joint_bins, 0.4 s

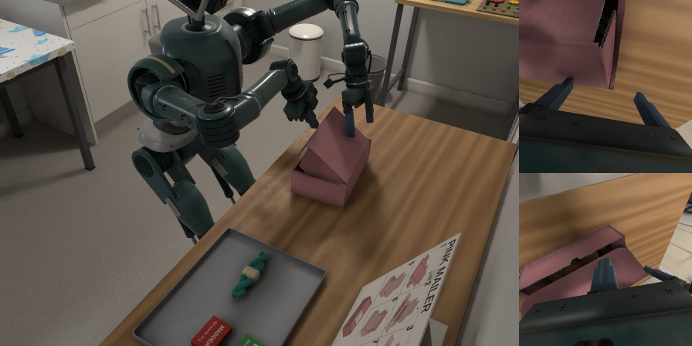R joints 100 24 -90 119 -102 69 -81, 396 42 934, 31 38 -87, -7 92 37, 0. L joints 121 33 -120 101 103 -60 58, 513 117 926, 27 -12 -95, 9 99 -10, 110. Torso joints 292. Base. Camera 872 -1025 1682, -41 66 -63, 85 53 0

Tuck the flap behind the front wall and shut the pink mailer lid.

122 130 124 122 123 123 120 0 128 128 128 129 127 129 129 255 128 128 128 128
